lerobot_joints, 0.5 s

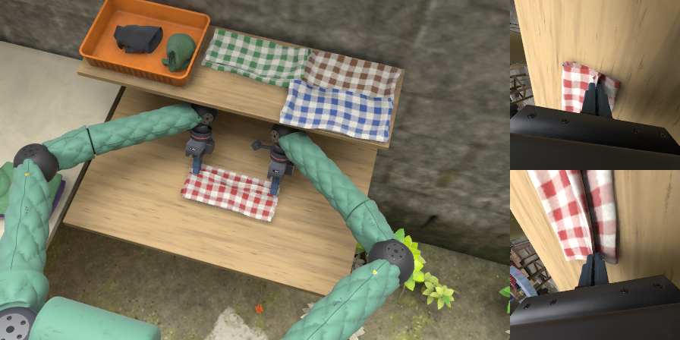R joints 77 34 -89 84 102 -101 -39, 774 -159 29, -50 0 -87, 87 0 -50, 2. L joints 74 29 -84 83 100 -103 141, 776 100 29, -50 0 -87, 86 -7 -50, 2. Torso joints 654. Base. Camera -19 -317 1705, 45 12 -89, 28 -96 1
{"right_j1.pos": 76.6, "right_j2.pos": 34.3, "right_j3.pos": -89.3, "right_j4.pos": 84.4, "right_j5.pos": 102.0, "right_j6.pos": -100.8, "right_j7.pos": -38.8, "right_grip.pos": 2, "left_j1.pos": 73.5, "left_j2.pos": 29.4, "left_j3.pos": -84.5, "left_j4.pos": 82.5, "left_j5.pos": 99.8, "left_j6.pos": -103.0, "left_j7.pos": 140.9, "left_grip.pos": 2, "t1.pos": 653.6, "forward.pos": 0.0, "left.pos": 0.0, "turn_left.pos": 0.0}

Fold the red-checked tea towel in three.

{"right_j1.pos": 76.7, "right_j2.pos": 34.2, "right_j3.pos": -89.2, "right_j4.pos": 84.3, "right_j5.pos": 101.7, "right_j6.pos": -100.7, "right_j7.pos": -38.9, "right_grip.pos": 10, "left_j1.pos": 73.6, "left_j2.pos": 29.5, "left_j3.pos": -84.4, "left_j4.pos": 82.8, "left_j5.pos": 99.6, "left_j6.pos": -102.9, "left_j7.pos": 141.1, "left_grip.pos": 16, "t1.pos": 653.6, "forward.pos": 0.0, "left.pos": 0.0, "turn_left.pos": 0.0}
